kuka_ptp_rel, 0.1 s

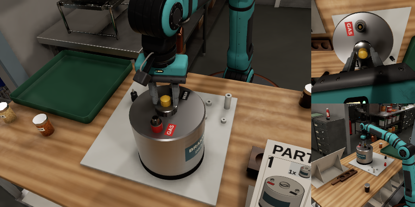R joints -2 11 73 0 96 161, 765 29 237, 0 0 -100, 37 -93 0, 41. Base. Camera 1112 296 652, -54 -47 -70, -57 82 -11

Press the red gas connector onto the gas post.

PTP_REL {A1 0.03, A2 0.07, A3 -0.40, A4 0.00, A5 0.32, A6 -0.03}
